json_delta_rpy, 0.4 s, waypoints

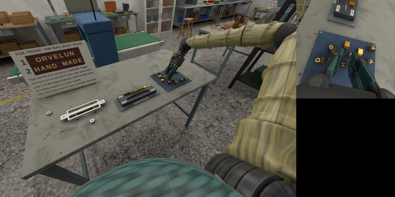R 757 -442 60, -6 49 -87, 99 14 1, 25. Base. Camera 126 -30 541, 65 -25 -72, -36 -93 0

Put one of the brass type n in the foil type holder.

{"arm": {"position": {"x": -0.1, "y": 0.0, "z": -12.1}, "rotation": {"roll": -0.3, "pitch": 0.3, "yaw": 0.5}}, "base": {"forward": 0.1, "left": 0.0, "turn_left": 0.0}}
